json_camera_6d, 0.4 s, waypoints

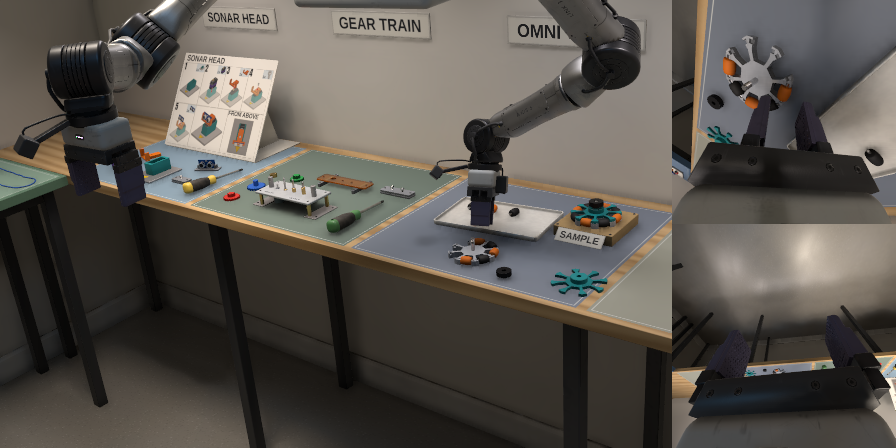R -325 -50 1215, 11 91 39, -78 -16 60, 94. L 306 -10 1777, -4 99 10, 33 -8 94, 34. Base. Camera 1600, -11 -91 -39
{"right": {"position": [-0.325, -0.050, 1.215], "rotation": [-0.614, 0.374, -0.695, -0.781, -0.164, 0.602], "gripper": 0.094}, "left": {"position": [0.306, -0.010, 1.777], "rotation": [-0.944, -0.070, 0.323, 0.329, -0.083, 0.941], "gripper": 0.034}, "base": [0.000, 0.000, 0.000]}

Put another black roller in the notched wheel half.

{"right": {"position": [-0.325, -0.050, 1.215], "rotation": [-0.614, 0.374, -0.695, -0.781, -0.165, 0.602], "gripper": 0.094}, "left": {"position": [0.338, -0.047, 1.810], "rotation": [-0.996, 0.039, -0.084, -0.090, -0.221, 0.971], "gripper": 0.034}, "base": [0.000, 0.000, 0.000]}
